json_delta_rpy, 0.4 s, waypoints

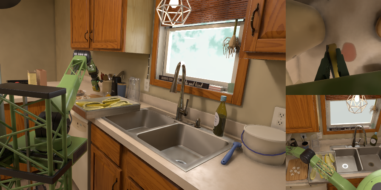R 1185 243 969, 44 -5 -90, -90 -3 -44, 17. Base. Camera -762 -590 1374, 97 16 -21, 18 -98 6

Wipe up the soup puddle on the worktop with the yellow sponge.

{"arm": {"position": {"x": 10.6, "y": 0.8, "z": -21.7}, "rotation": {"roll": -0.4, "pitch": -0.3, "yaw": 0.0}, "grip": 0.14}, "base": {"forward": -0.1, "left": -0.1, "turn_left": 0.0}}
